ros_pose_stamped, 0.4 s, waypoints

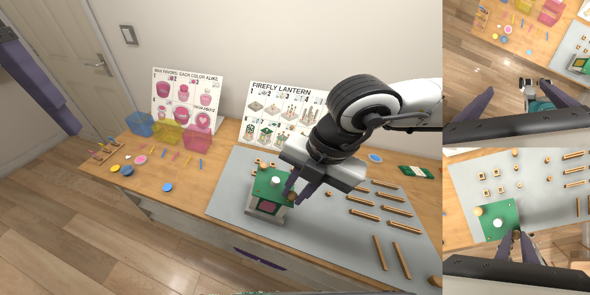R 323 -195 182, -1 0 -100, -68 -73 0, 24. L 331 290 403, 0 0 -100, 18 -98 0, 128. Base. Camera 151 -3 542, 70 -3 -72, -4 -100 0
right_pose: {position: {x: 0.3229, y: -0.1950, z: 0.1823}, orientation: {x: 0.931, y: -0.364, z: -0.003, w: 0.001}}
right_gripper: {position: 0.0237}
left_pose: {position: {x: 0.3307, y: 0.2901, z: 0.4033}, orientation: {x: -0.996, y: -0.092, z: 0.001, w: 0.001}}
left_gripper: {position: 0.1280}
base: {forward: 0.0000, left: 0.0000, turn_left: 0.000}

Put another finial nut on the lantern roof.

right_pose: {position: {x: 0.3213, y: -0.1936, z: 0.1725}, orientation: {x: 0.931, y: -0.364, z: 0.001, w: 0.000}}
right_gripper: {position: 0.0156}
left_pose: {position: {x: 0.3307, y: 0.2902, z: 0.4032}, orientation: {x: -0.996, y: -0.087, z: 0.001, w: 0.001}}
